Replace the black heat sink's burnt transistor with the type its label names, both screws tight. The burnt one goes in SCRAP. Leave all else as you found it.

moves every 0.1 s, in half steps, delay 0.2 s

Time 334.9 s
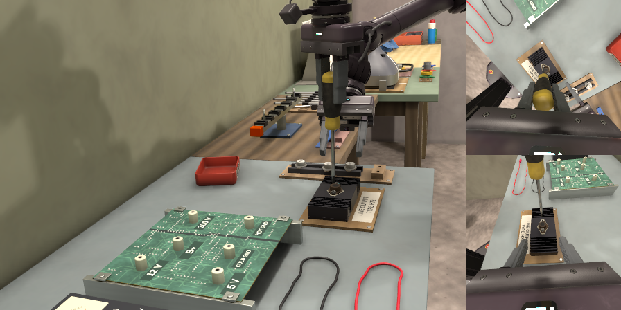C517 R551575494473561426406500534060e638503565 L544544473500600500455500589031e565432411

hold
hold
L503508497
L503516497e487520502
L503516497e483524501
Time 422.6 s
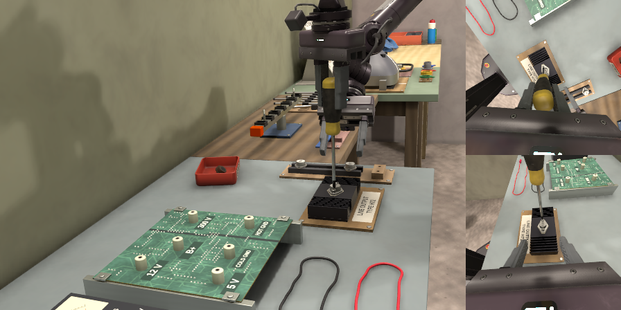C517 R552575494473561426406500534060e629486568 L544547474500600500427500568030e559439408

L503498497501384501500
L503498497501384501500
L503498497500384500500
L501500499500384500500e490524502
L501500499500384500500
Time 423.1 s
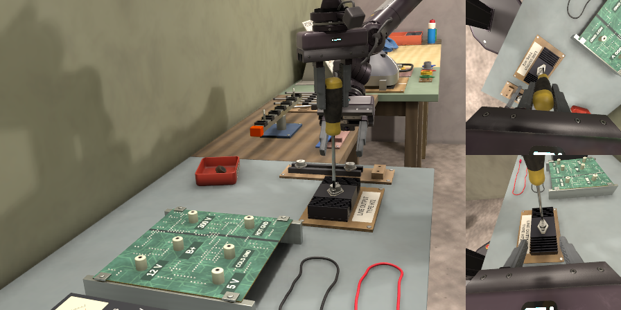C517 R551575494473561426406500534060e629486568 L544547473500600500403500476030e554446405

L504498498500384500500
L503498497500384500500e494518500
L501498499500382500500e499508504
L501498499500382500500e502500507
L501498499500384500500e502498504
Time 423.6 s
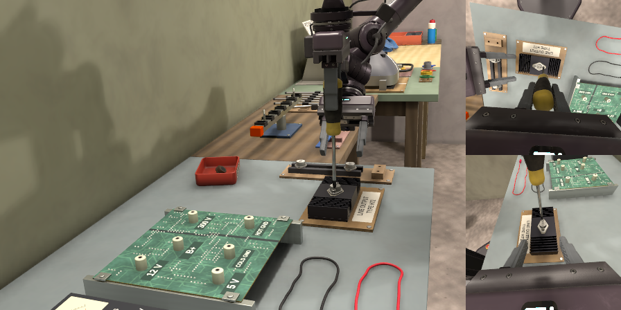C517 R551575494473561426406500534060e629486568 L544547473500600500479500402030e551453403

L503498497500384500500e500502503
L503498497500384500500e502500504
L501500499500384500500e500504503
L501498499500384500500e500502503
L500498497500384500500e499504501
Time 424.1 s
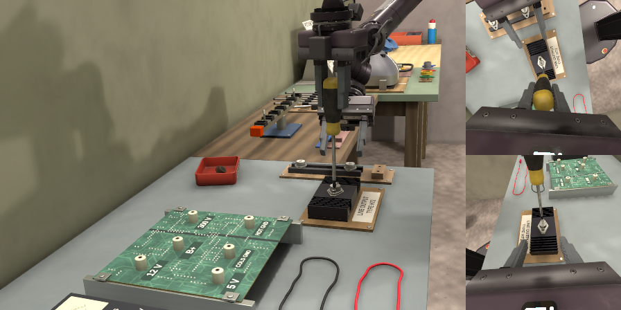C517 R551575494473561426406500534060e629486568 L544547474500600500579500439030e551453403

L500498497500396500500e502500504
L503500497500412500500
L503508497500448500500
L503514497500490500500
L503510497500536500500e505492510
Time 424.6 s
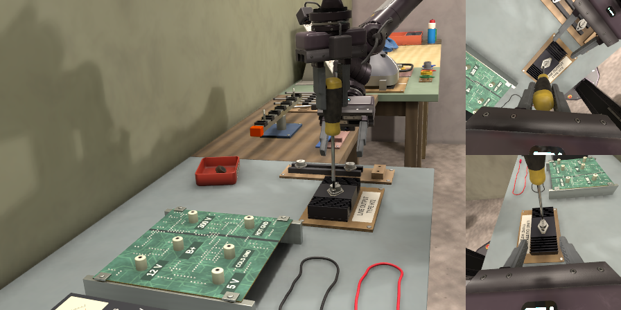C517 R552575494473561426406500534060e629486568 L544547474500600500594500535030e551454403

L503506497500574500500e509480511
L503506497500598500500
L503506497500612500500
L503506497500618500500
L503506497500620500500
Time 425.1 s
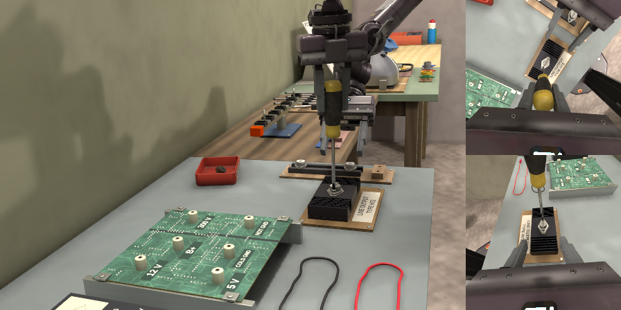C517 R552575494473561426406500534060e629486568 L544548474500600500599500484030e553450405

L503506497500620500500
L503506497500620500500
L504506496501618501500e522470518
L504506496501618501500
L503506497500620500500
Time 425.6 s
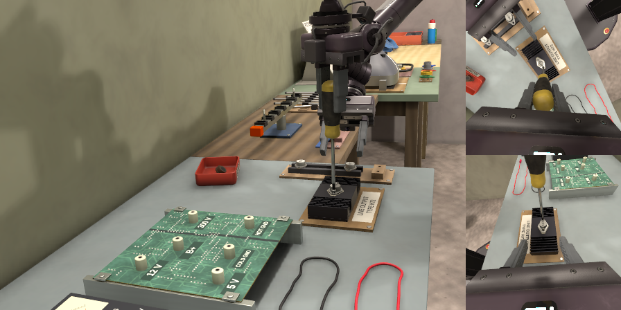C517 R552575494473561426406500534060e629486568 L544548474500600500539500408030e556444407

L503506497500620500500
L503506497500620500500
L503506497500620500500e506498511
L503506497500620500500e497506503
L503506497501620499500e497504503
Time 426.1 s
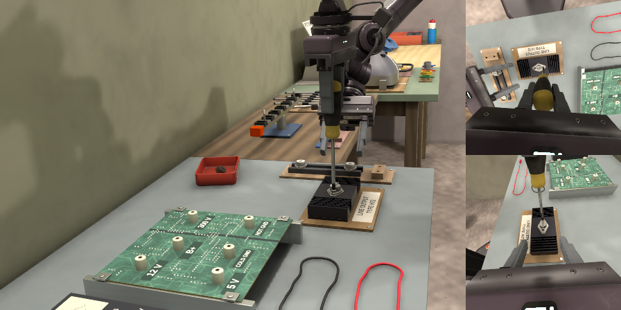C517 R552575494473561426406500534060e629486568 L544548474500600500434500425030e563435412

L501506496501620499500e499504504
L503506497500620500500e497506503
L503506497500618500500e496508502
L503506497500616500500e492512500
L503506497501608499500e489516498
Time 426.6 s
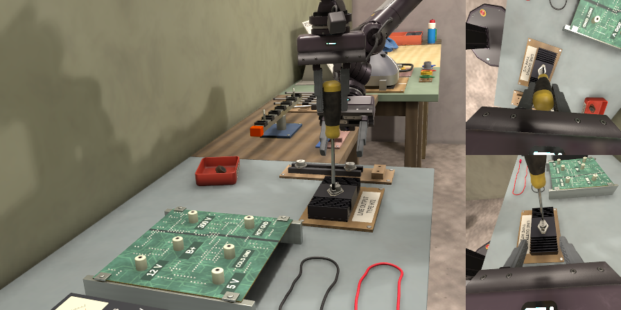C517 R552575494473561426406500534060e629486568 L544548474500600500407500537030e563435412

L503506497501590499500e487518496
L503506497500554500500
hold
hold
hold
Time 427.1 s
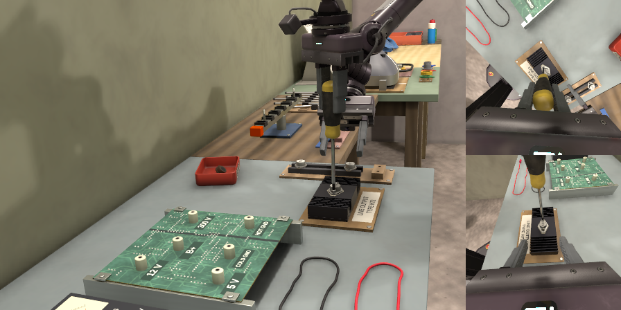C517 R551575494473561426406500534060e629486568 L544548474500600500457500590030e562437411

L503498497
L503490497501496499500
L503488497501464499500
L504494496500428500500
L503498497500404500500
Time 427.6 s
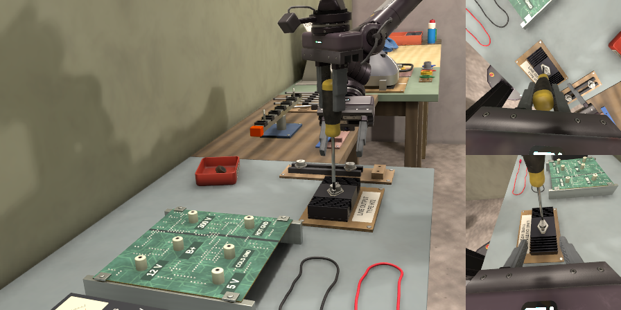C517 R551575494473561426406500534060e629486568 L544547474500600500447500585030e561437409

L500498497500390500500
L500498497500384500500
L503498497500384500500
L503498497500384500500
L503498497500384500500
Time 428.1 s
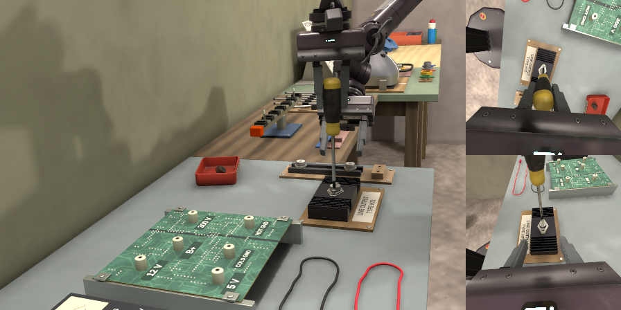C517 R551575494473561426406500534060e629486568 L544547473500600500400500498030e555445405

L503498497500382500500
L503500497499384501500
L503500500499384501500e497512506
L503498500500384500500e502500507
L503498497500384500500e500500503
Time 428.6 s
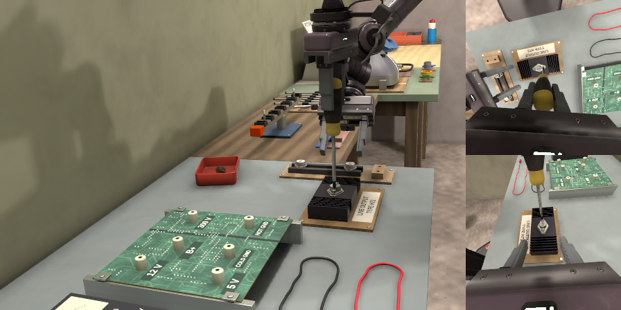C517 R551575494473561426406500534060e629486568 L544547473500600500448500415030e551453403

L503498497500382500500e500502503
L501498499500382500500e500502503
L501498499500384500500e502500504
L501498499500384500500e502500504
L501498499500384500500e500504503
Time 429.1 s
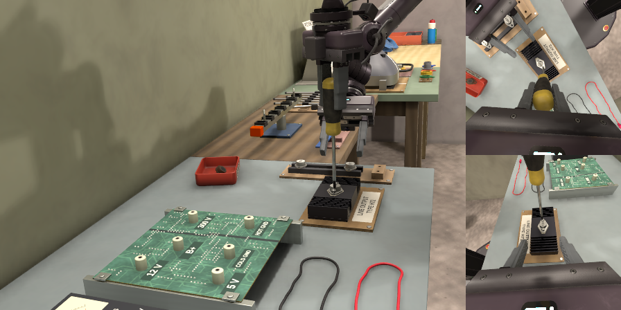C517 R551575494473561426406500534060e629486568 L544547474500600500555500416030e551453403

L500498497500384500500e502500504
L501500496500384500500
L503498497500396500500
L501500499500412500500
L501508499500448500500
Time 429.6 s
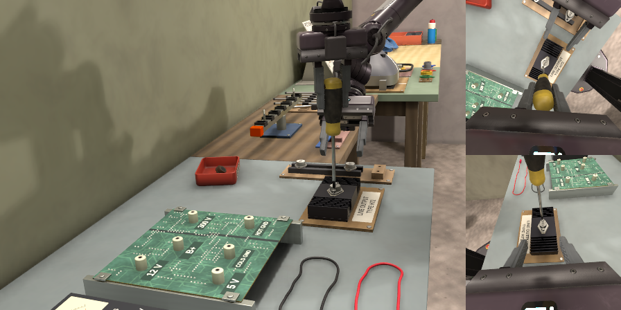C517 R552575494473561426406500534060e629486568 L544547474500600500599500511030e551454403

L503514497500490500500
L503510497500536500500
L503506497500574500500e506484508
L503506497500598500500
L503506497500612500500e510474510
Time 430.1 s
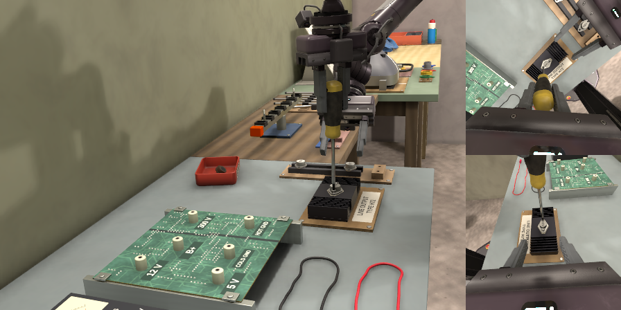C517 R552575494473561426406500534060e629486568 L544548474500600500597500523030e550458403

L503506497500618500500
L503506497500620500500e515470514
L503506497500620500500
L503506497500620500500
L504506496500620500500e519470515
